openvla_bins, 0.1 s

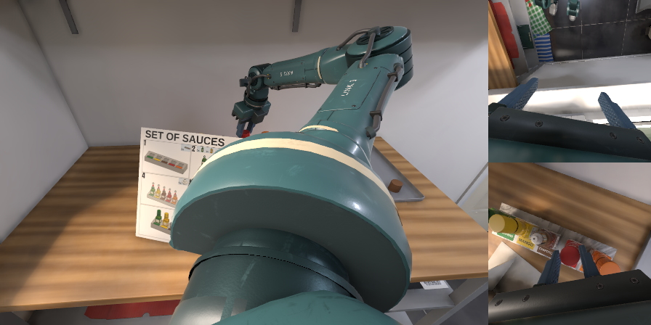R 1 -105 759, -23 59 78, 78 -36 50, 34. L -463 213 -48, 0 80 59, -25 58 -78, 110. Base. Head -76 36. Camera 1398, 0 -81 -59

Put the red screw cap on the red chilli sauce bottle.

128 128 128 128 155 148 55 128 128 128 128 128 128 255 128 128 128 128 128
